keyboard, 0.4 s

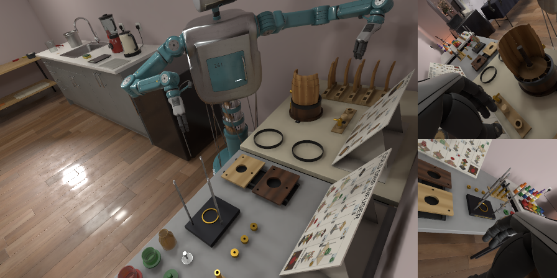R -245 612 951, 0 100 0, 12 0 -99, 59, tips 15 10 124, 24 84 125, 6 84 125. L 625 536 1168, 0 100 1, 76 -1 66, 19, tips 15 -30 124, 24 -63 125, 6 -63 126. Base. Camera 1575, -13 60 79, 98 21 0

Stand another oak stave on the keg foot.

L> d72 f17 w16 q37 l1
